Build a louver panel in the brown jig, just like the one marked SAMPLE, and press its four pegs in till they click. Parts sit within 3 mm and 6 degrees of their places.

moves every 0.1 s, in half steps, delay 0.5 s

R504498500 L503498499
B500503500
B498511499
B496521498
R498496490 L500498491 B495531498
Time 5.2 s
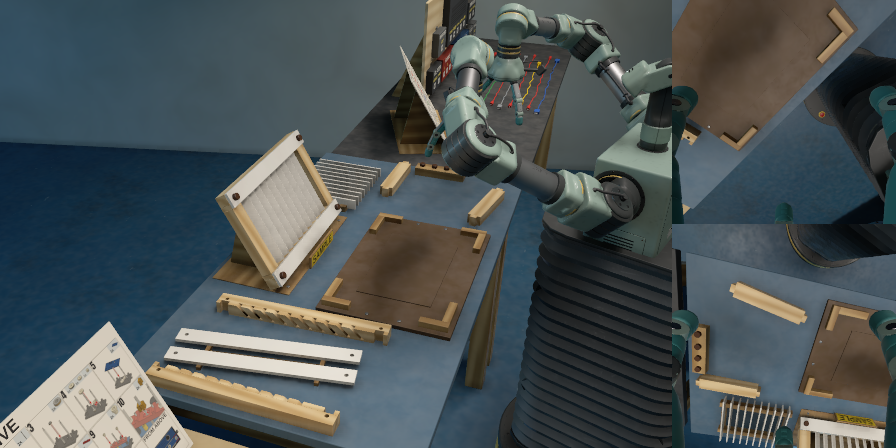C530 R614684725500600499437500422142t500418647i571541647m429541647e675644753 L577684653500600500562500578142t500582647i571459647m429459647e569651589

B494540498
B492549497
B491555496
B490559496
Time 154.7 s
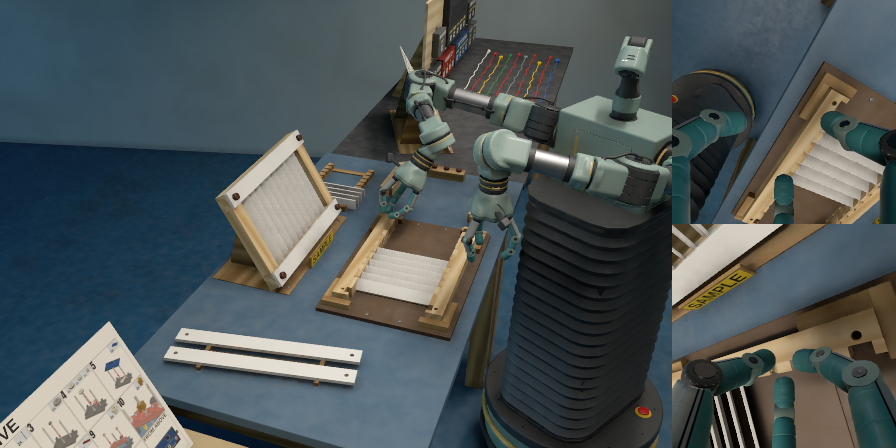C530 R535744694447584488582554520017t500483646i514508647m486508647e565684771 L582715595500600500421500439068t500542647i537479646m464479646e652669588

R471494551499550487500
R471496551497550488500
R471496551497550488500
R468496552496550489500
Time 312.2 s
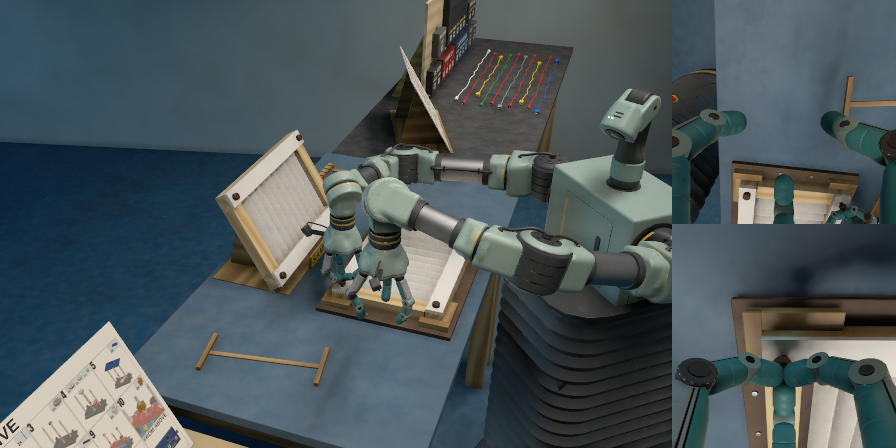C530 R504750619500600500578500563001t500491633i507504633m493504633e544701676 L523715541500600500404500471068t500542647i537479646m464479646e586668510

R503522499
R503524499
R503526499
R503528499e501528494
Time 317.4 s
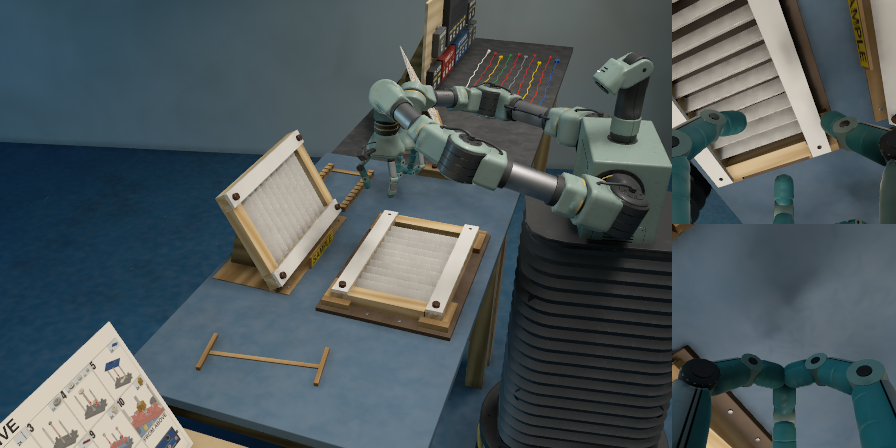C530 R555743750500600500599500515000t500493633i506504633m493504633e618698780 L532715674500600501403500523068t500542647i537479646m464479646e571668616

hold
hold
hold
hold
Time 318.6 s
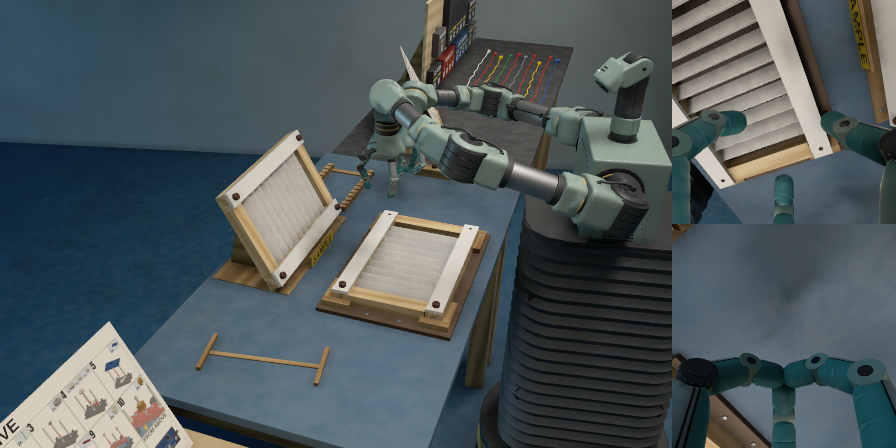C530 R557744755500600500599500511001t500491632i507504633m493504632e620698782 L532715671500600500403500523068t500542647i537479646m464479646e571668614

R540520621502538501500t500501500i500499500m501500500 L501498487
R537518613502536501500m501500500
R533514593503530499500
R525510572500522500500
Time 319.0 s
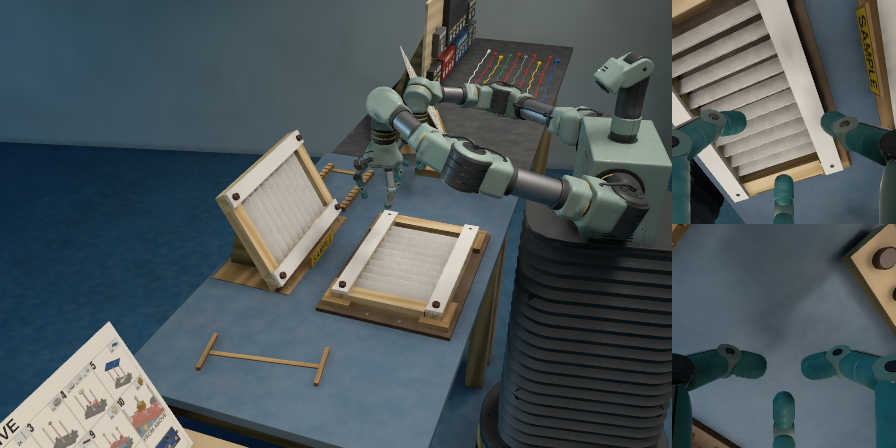C530 R563748775500600499599500490031t500476633i520512633m480512633e632700790 L529715657500600500403500523068t500542647i537479646m464479646e571668601

R516504542500514500500
R510502522
hold
hold
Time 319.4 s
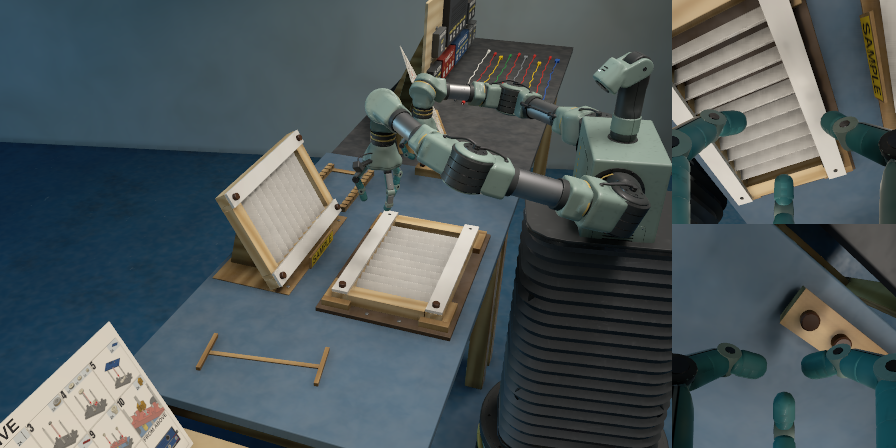C530 R569751791500600500596500472030t500477633i520512633m480512633e638701794 L529715656500600500403500523068t500542647i537479646m464479646e571668600

hold
hold
R503508497
R503520497
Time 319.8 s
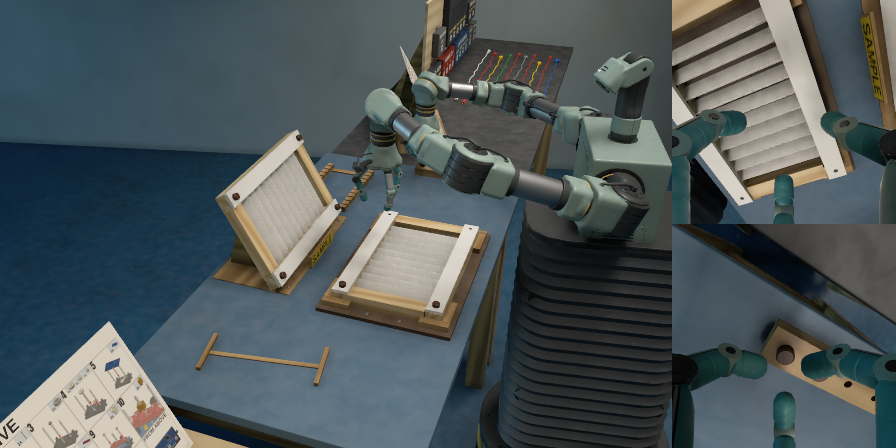C530 R571753799500600499594500465030t500477633i520512633m480512633e642702795 L529715656500600500403500523068t500542647i537479646m464479646e571668600

R503530497
R503534497
R502534496
R502532496e490528493
R501522498
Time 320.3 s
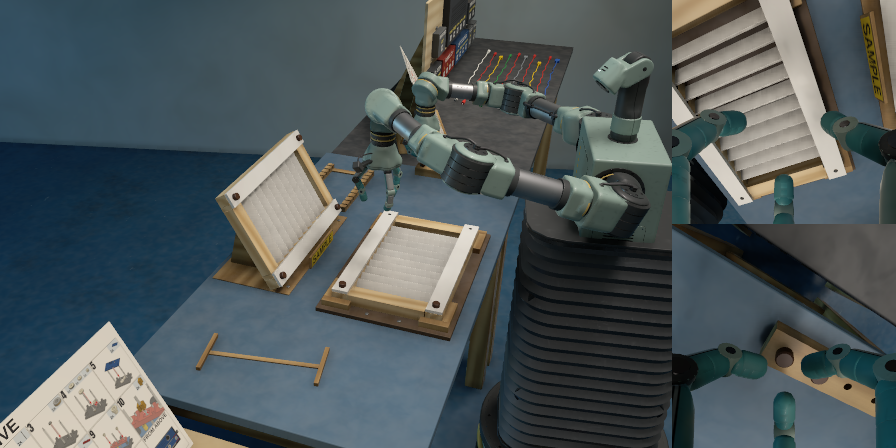C530 R571753799500600500593500464030t500477633i520512633m480512633e642702795 L529715656500600500403500523068t500542647i537479646m464479646e571668600

hold
hold
Rt500504500i496498500m504498500
Rm504497500
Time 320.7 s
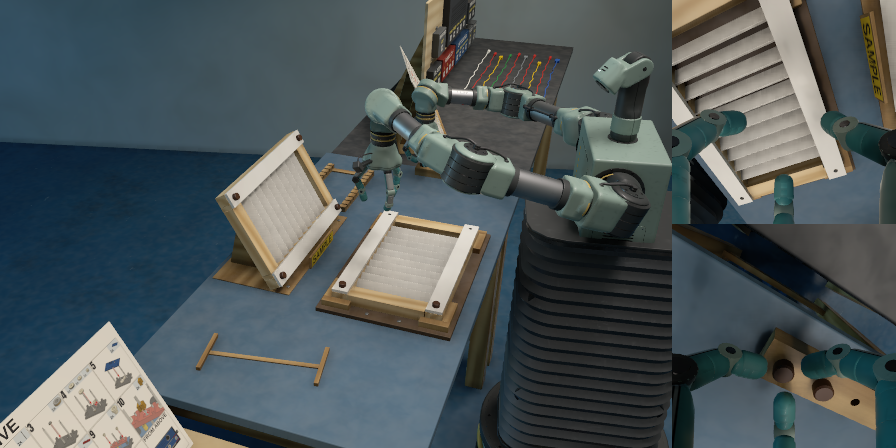C530 R572759799500600500593500464030t500477633i520512633m480512633e642705795 L529715656500600500403500523068t500542647i537479646m464479646e571668600

Rt500504500i496498500m504497500
Rt500504500i496498500m504497500
R503500497i496498500m504498500
Rt500503500i496498500m504498500
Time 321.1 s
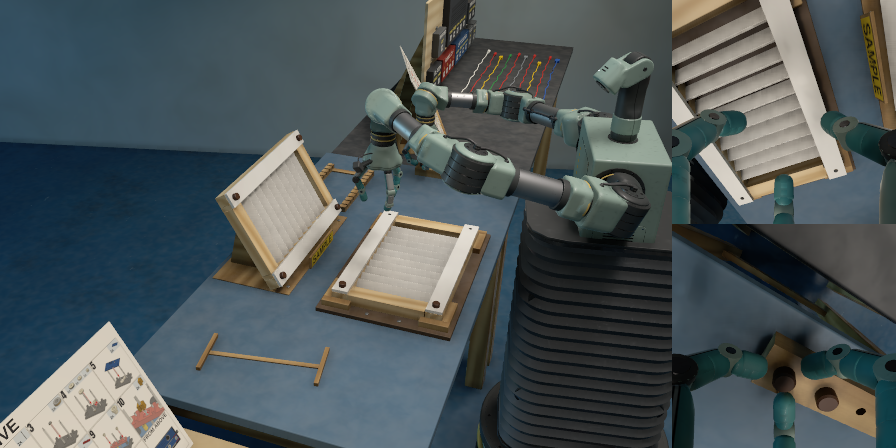C530 R571761799500600500593500464030t500477633i520511633m480512633e642707795 L529715656500600500403500523068t500542647i537479646m464479646e571668600

Rt500503500i496498500m504498500
Rt500501500i501500500m499500500
Rt500501499i498499498m502499498
Rt500502498i496498497m504498497
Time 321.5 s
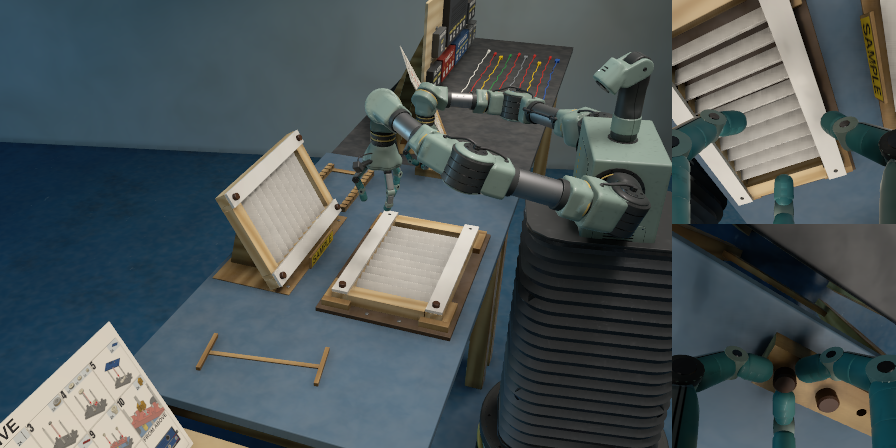C530 R571761799500600500593500464019t500482632i515509632m485508632e642707795 L529715656500600500403500523068t500542647i537479646m464479646e571668600

R503496499
R503480497
R503462497
R501446498
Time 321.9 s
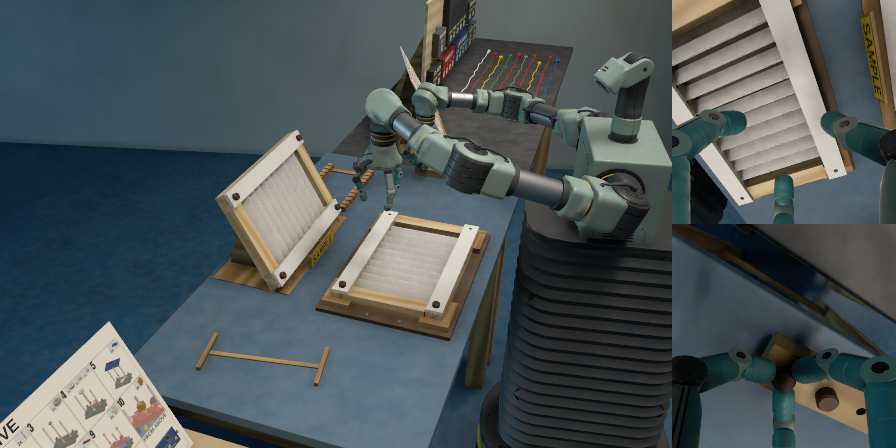C530 R571761799500600500593500464015t500484633i514508632m487507633e642707795 L529715656500600500403500523068t500542647i537479646m464479646e571668600

R502438496
R501436498
R502438495
R498444484
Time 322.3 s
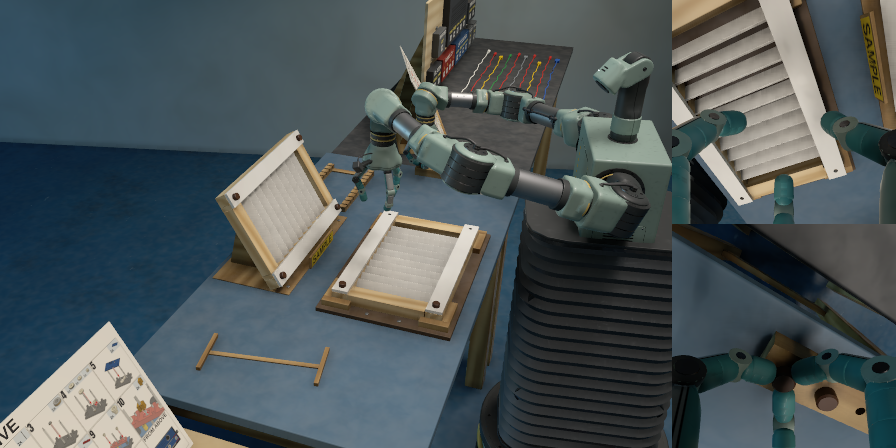C530 R572760799500600500593500464014t500484632i513508631m487507632e642707795 L529715656500600499403500523068t500542647i537479646m464479646e571668600

R492452468
R481468439
R474480412
R465490388
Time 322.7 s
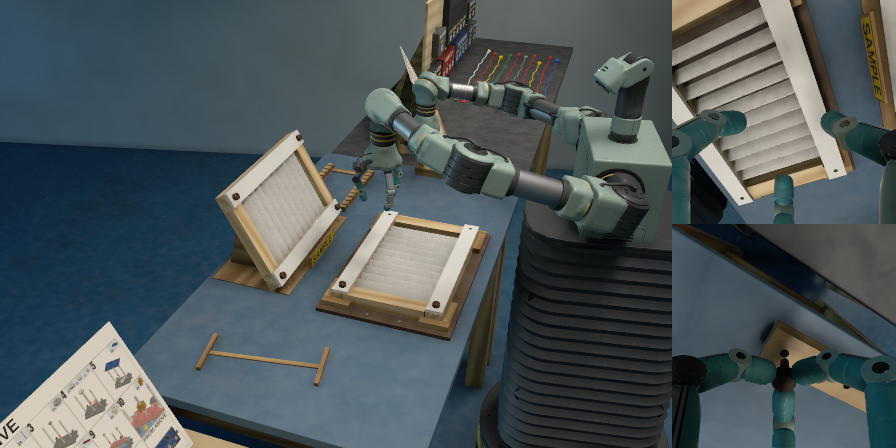C530 R572751799500600500593500465014t500484632i513508632m487507632e642703795 L529715656500600500403500523068t500542647i537479646m464479646e571668600

R460492373
R457494365
R457496360
R458496359
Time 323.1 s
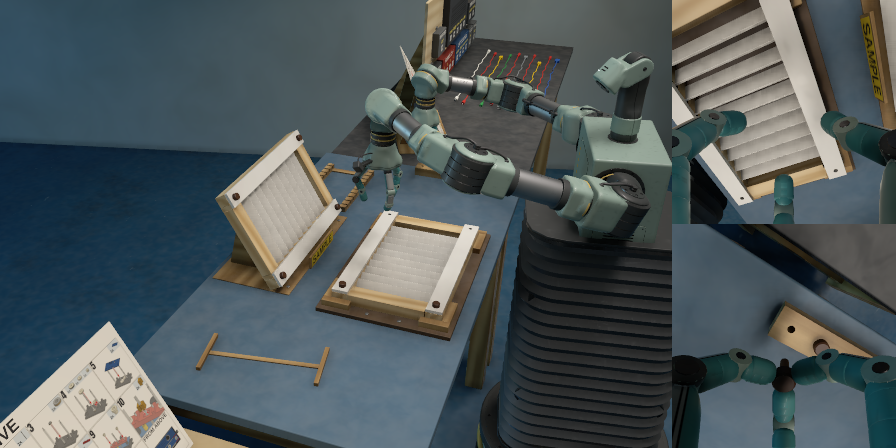C530 R569745792500600500593500465014t500484632i513508632m487507632e639699794 L529715656500600499403500523068t500542647i537479646m464479646e571668600

R458496359
R457496360
R457494360
R457494360e420490419
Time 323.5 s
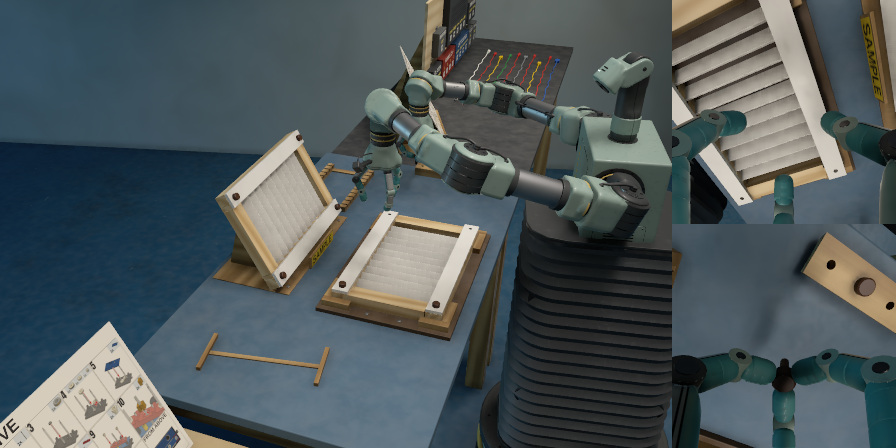C530 R562744774500600500593500465014t500484632i513508632m487507632e632699790 L529715656500600499403500523068t500542647i537479646m464479646e571668600

R458494359e423486413
R457494360
R457496360
R459496366
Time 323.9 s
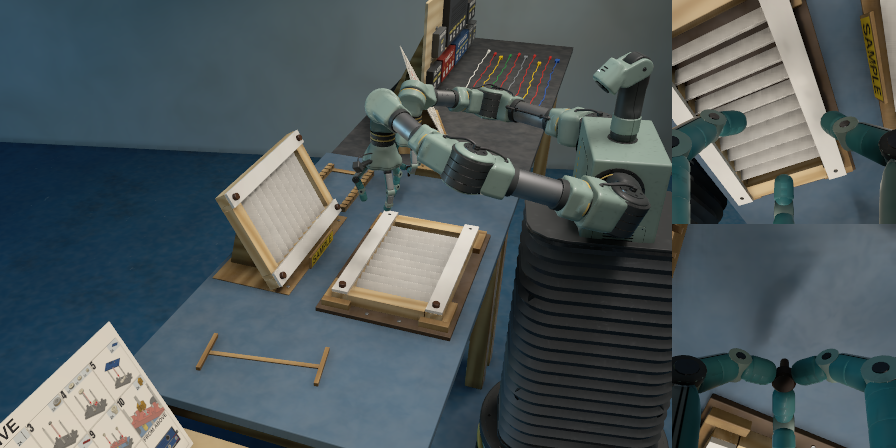C530 R555744753500600500593500464014t500484632i513508632m487507632e620700782 L529715656500600499403500523068t500542647i537479646m464479646e571668600

R460496373
R467496391
R476496415
R487496446
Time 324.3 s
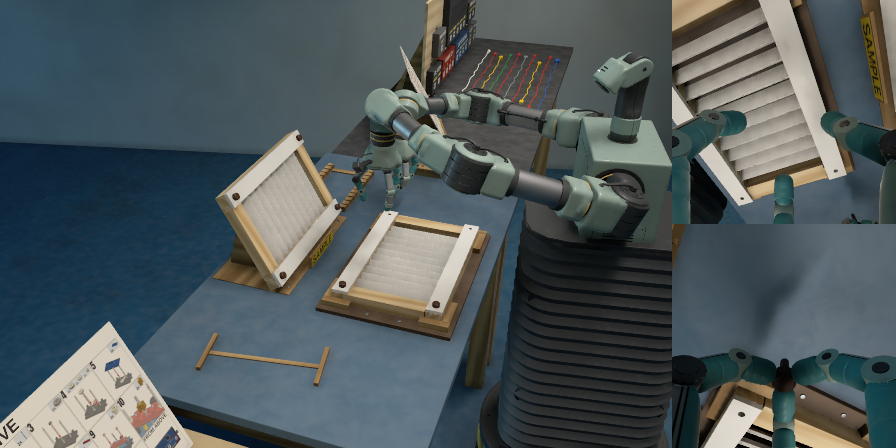C530 R547744731500600500593500464014t500484632i513508632m487507632e607698769 L529715656500600500403500523068t500542647i537479646m464479646e571668600

hold
hold
hold
hold
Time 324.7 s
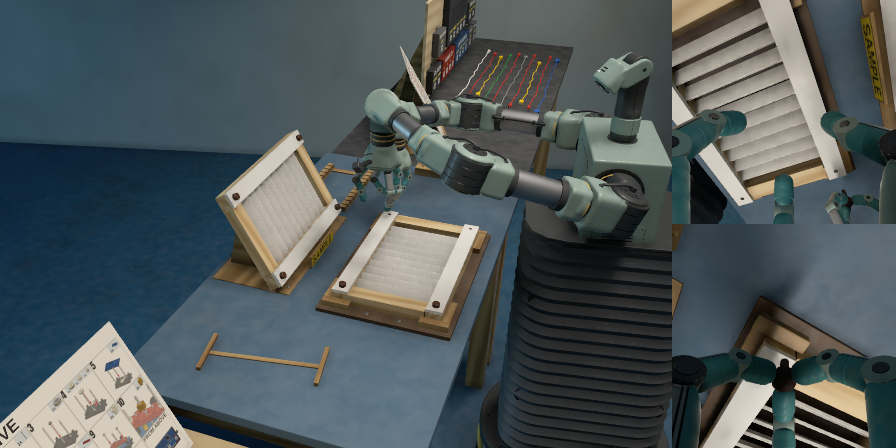C530 R540744710500600500593500464014t500484632i513508632m487507632e596697751 L529715656500600500403500523068t500542647i537479646m464479646e571668600

R503498499
R503502499
R501520498505500504500
R501538498508500506500
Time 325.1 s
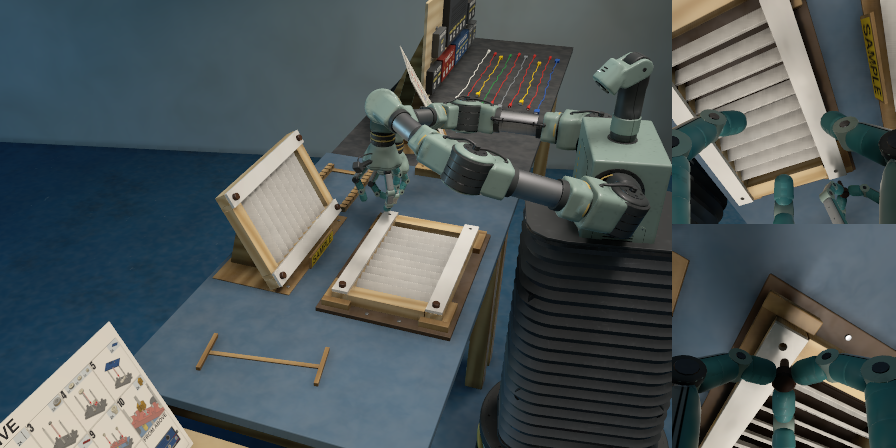C530 R539743707500600500593500464014t500484632i513508632m487507632e595697748 L529715656500600500403500523068t500542647i537479646m464479646e571668600

R501542498508500506500
R503532499e498514495
R503522499
R502514501
R502508501
hold
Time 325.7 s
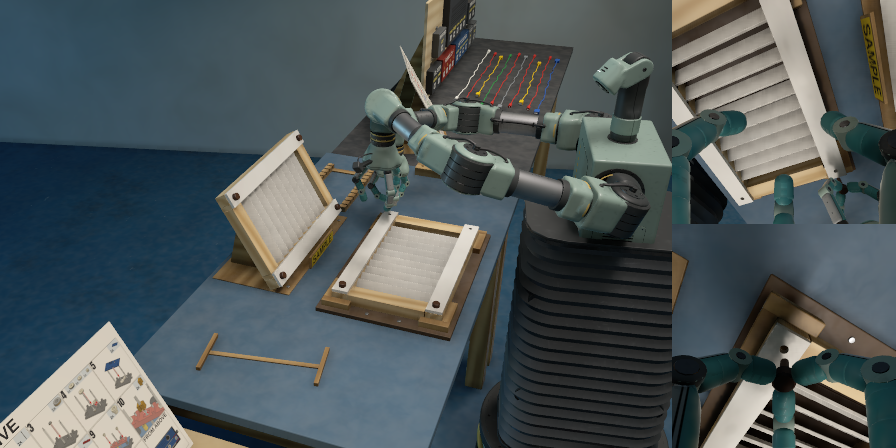C530 R538746707499600501593502465014t500484632i513508631m487507632e595698748 L529715656500600500403500523068t500542647i537479646m464479646e571668600

hold
hold
R503498499
R503500499i497498499
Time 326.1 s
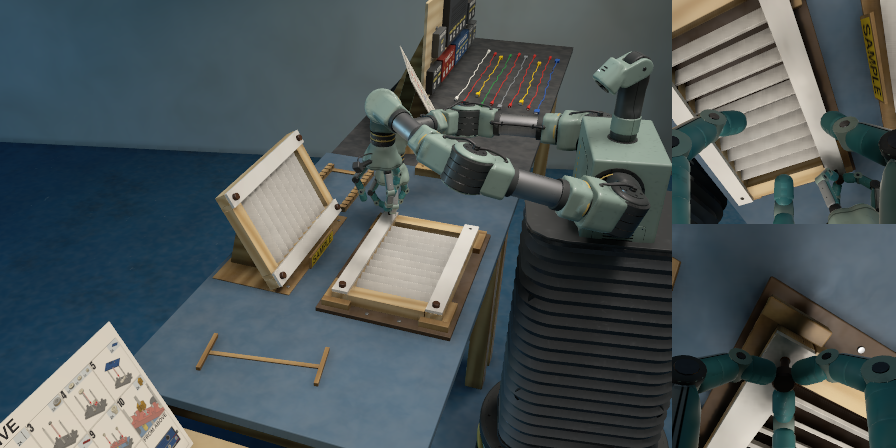C530 R538751707497600504593504465014t500484632i513508631m487507632e595700748 L529715656500600500403500523068t500542647i537479646m464479646e571668600

R503504499
R503508499
R503510499
R503512499
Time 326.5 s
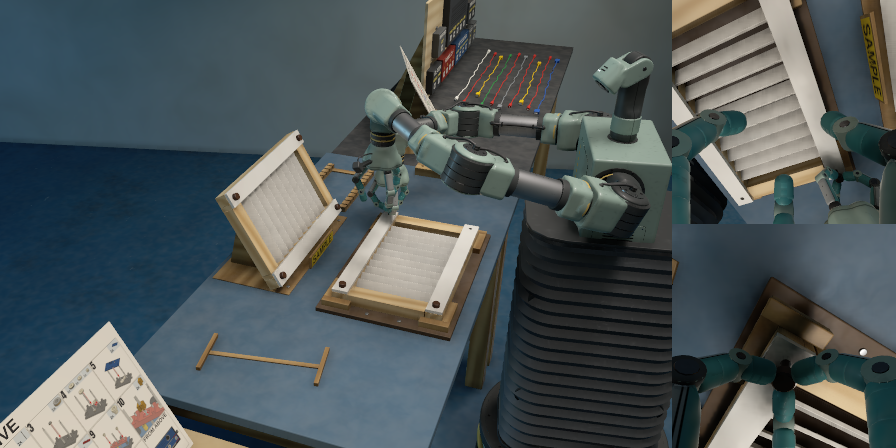C530 R538752707497600504593504465013t500485632i513508631m488507631e595701748 L529715656500600500403500523068t500542647i537479646m464479646e571668600

hold
hold
hold
hold
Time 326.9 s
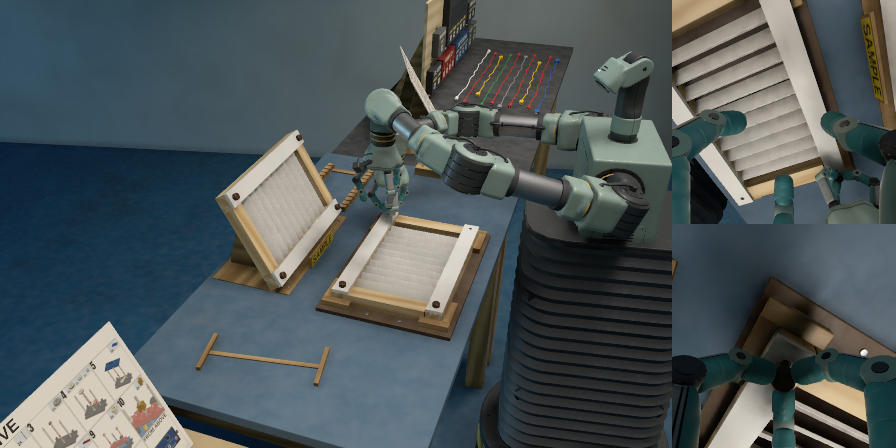C530 R538752707497600504593504464014t500484632i513507632m488507631e595701748 L529715656500600500403500523068t500542647i537479646m464479646e571668600

hold
Rt500501499i498499499m502499499
Rt500500501i499500500m501500500
Rt500498500i501501500m499501500
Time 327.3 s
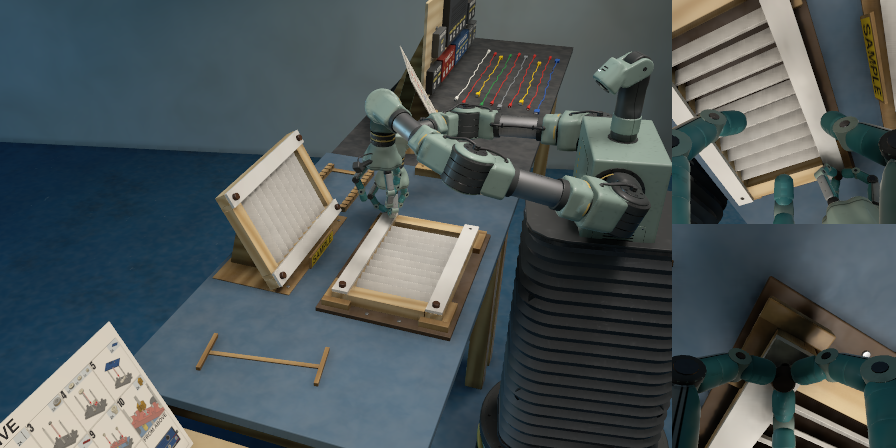C530 R538754707497600504593504464014t500484632i513507632m488507631e595702748 L529715656500600500403500523068t500542647i537479646m464479646e571668600

Rt500497500i503501500m497502500
Ri503501500
Ri502501500
Rm498501500
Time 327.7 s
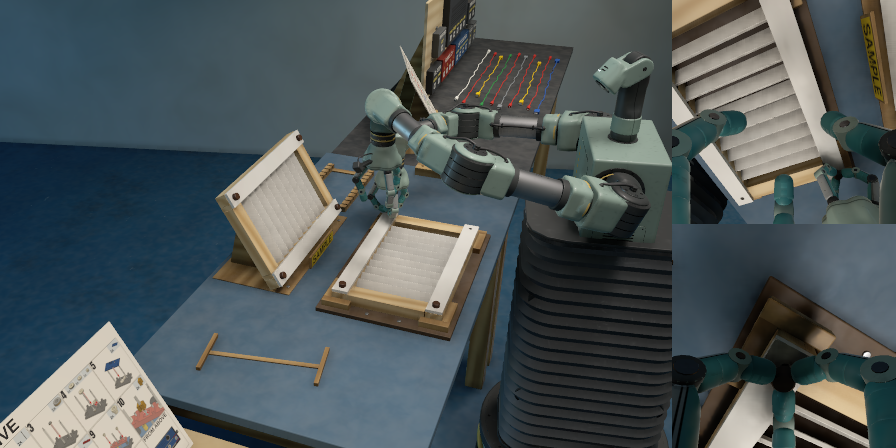C530 R538754707497600504593504465014t500484632i513507632m488507631e595702748 L529715656500600500403500523068t500542647i537479646m464479646e571668600

Ri501501501m498501501
R504488502498500499500t500499501
R504470502493500497500
R501462503492500494500t500505501i496498501m504498501
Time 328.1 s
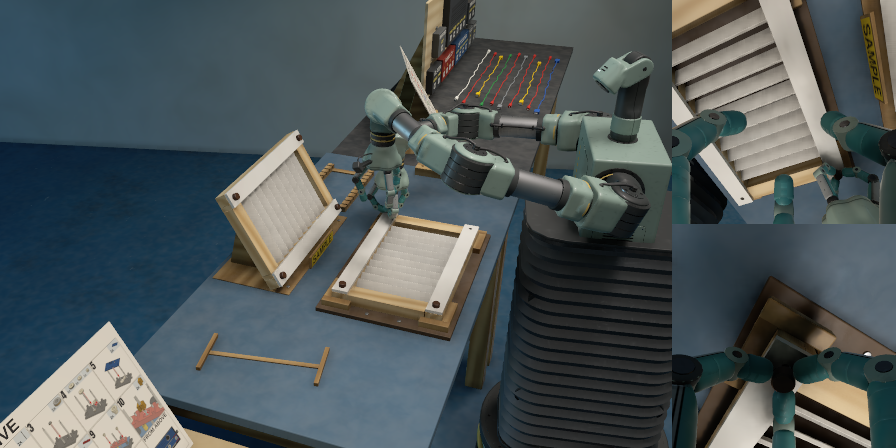C530 R538754707497600504593504465019t500481632i515508632m486508632e595702748 L529715656500600500403500523068t500542647i537479646m464479646e571668600

Ri496498500m504498500
Rt500505500i495498500m504498500
R503492499498500499500t500505500i495497500m505497500
Rt500504500i495497500
Rt500504500i495497500m505497500
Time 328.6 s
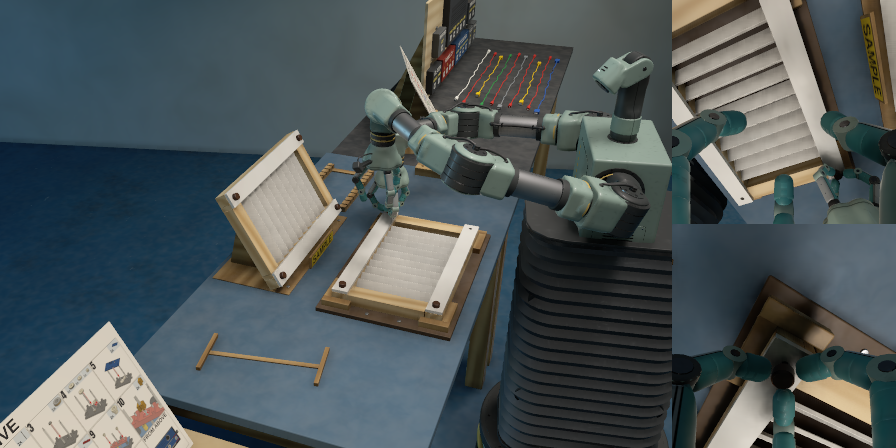C530 R538751707499600501593502465022t500481633i516509633m484509633e595701749 L529715656500600500403500523068t500542647i537479646m464479646e571668600

Rt500505500i495497500m505497500
Rt500505500i495497500m505497500
Rt500505500i496498500m505497500
Rt500502499i497498498m503498498
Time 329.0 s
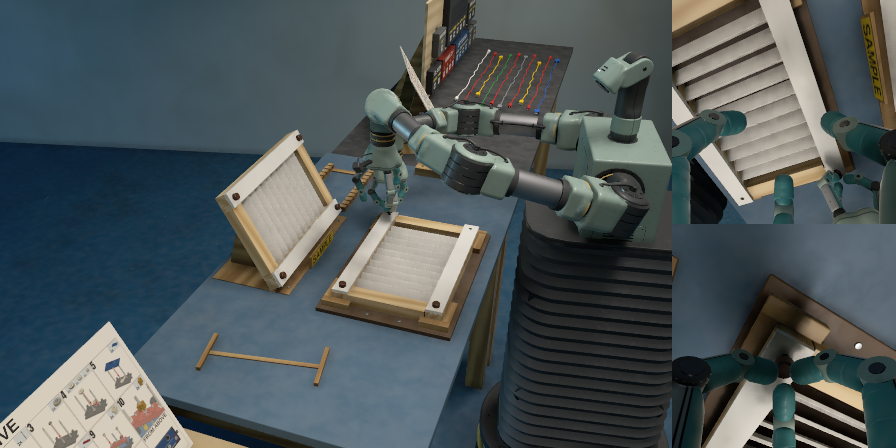C530 R538749707500600500593500464008t500488633i511506633m489506633e595699748 L529715656500600500403500523068t500542647i537479646m464479646e571668600

R503502499t500504497i495497496m505497496
R503512499t500504497m505497496
R503518499
R504518502
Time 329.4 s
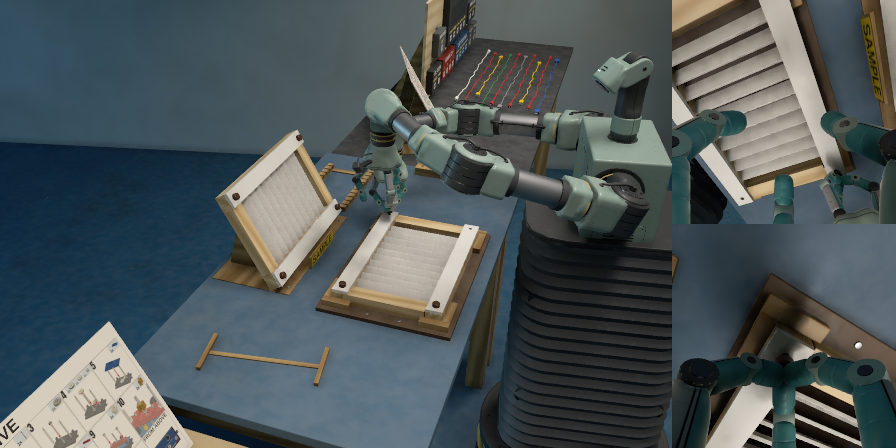C530 R538749707500600500593500464000t500492634i507504634m493504634e595699748 L529715656500600500403500523068t500542647i537479646m464479646e571668600

R504520502t500505497i494496496m506497496
R502524501i493496496m507496496
R502526501
R502530501
R502524501
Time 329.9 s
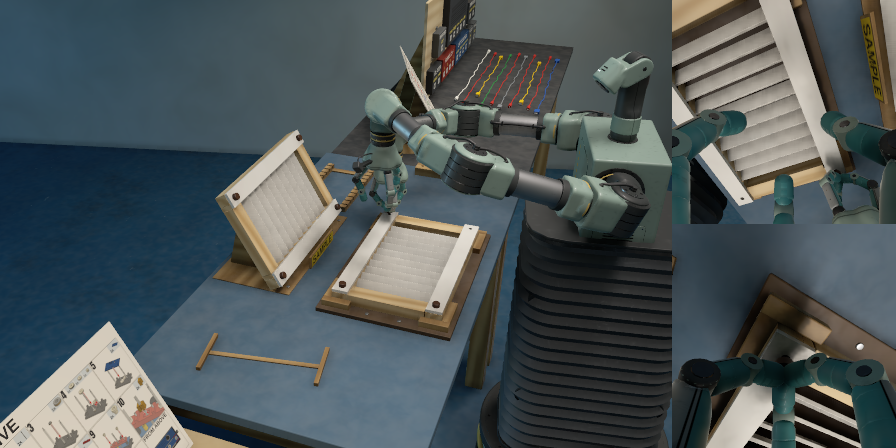C530 R538750707500600499593500464000t500492633i506504633m493504634e595700748 L529715656500600500403500523068t500542647i537479646m464479646e571668600

Rm506496496
hold
hold
R502498501
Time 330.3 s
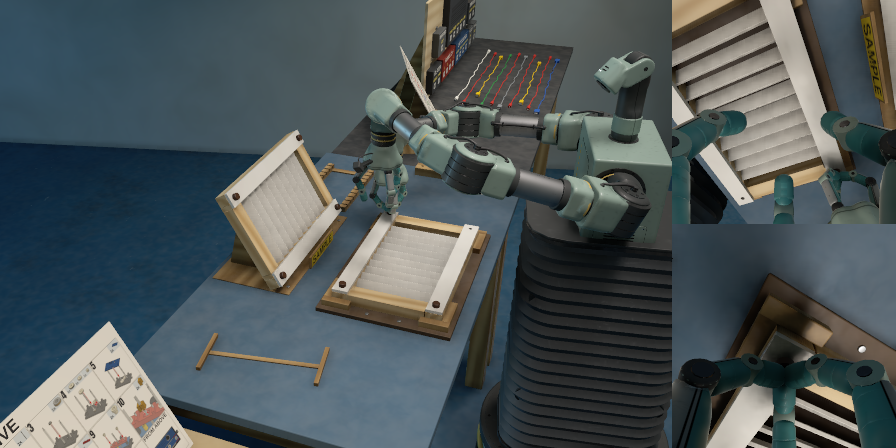C530 R538753707500600499593500464000t500493633i506504633m494504633e595702749 L529715656500600500403500523068t500542647i537479646m464479646e571668600

R504474502i494495497
R506452507t500500499i499498498m501499498
R513434521500496500500t500491500i508503499m493504499
R527446547500492500500t500485500i513507499m487507499
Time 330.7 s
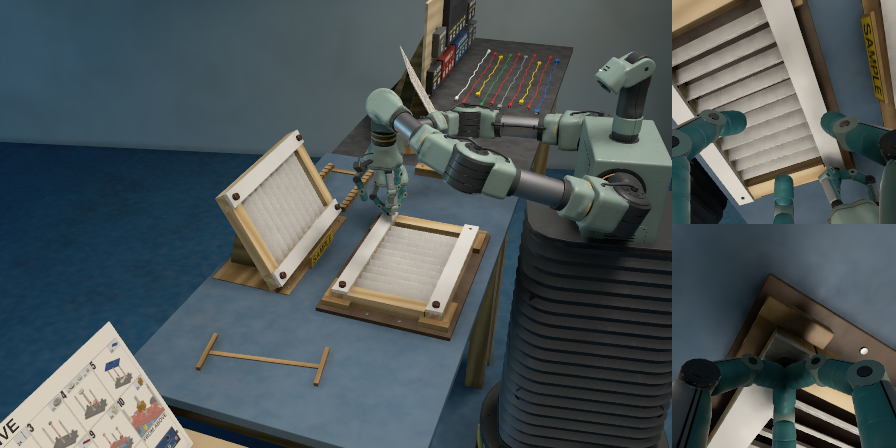C530 R538753707499600499593500464000t500493632i506505633m494504633e595702748 L529714656500600500403500523068t500542647i537479646m464479646e571668600

R541470580500486500500t500486501i513507500m488507500
R551494606500482500500t500491500
R557506624500480500500e562510602
R560510630500478500500t500499499e572512604
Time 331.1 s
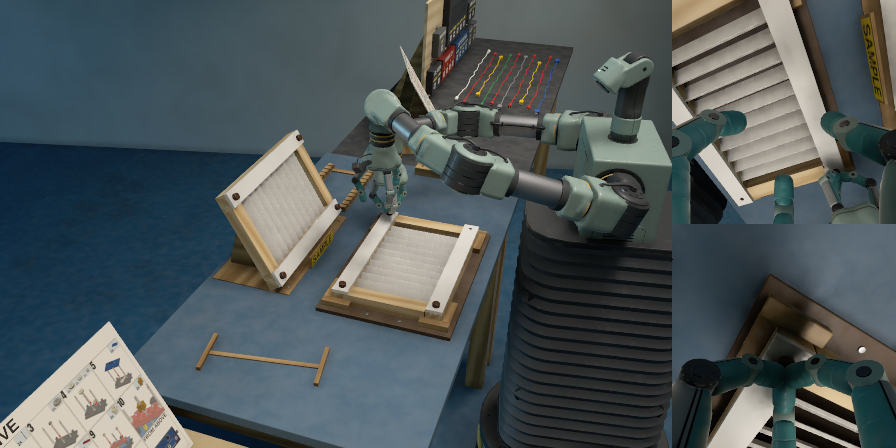C530 R538751707500600500593500464000t500493633i506504633m493504634e595700749 L528715656500600500403500523068t500542647i537479646m464479646e571668600

R564512631500478500500m499501500e576512600
R566510632500478500500e582508596
R566512632501478498500
R565514634501478498500
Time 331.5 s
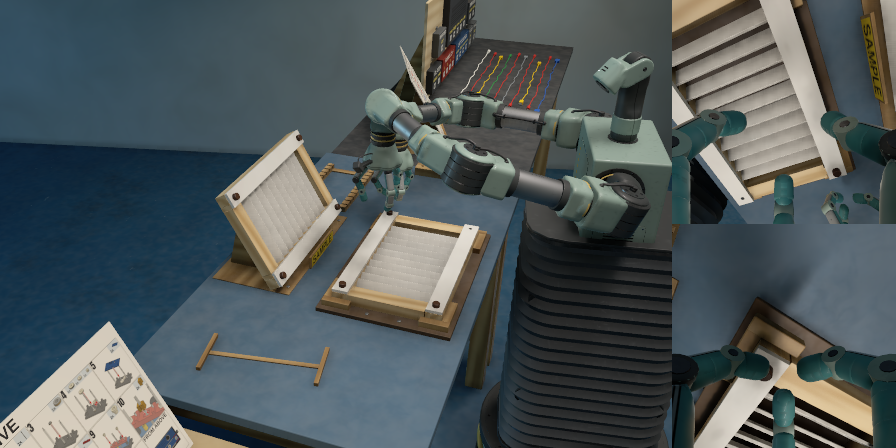C530 R543744717500600500595500470027t500478633i518510632m482510633e600696758 L529714655500600500403500523068t500542647i537479646m464479646e571668600

R563512633501476498500
R563510633500476500500
R563512633500478500500
R564512631500478500500
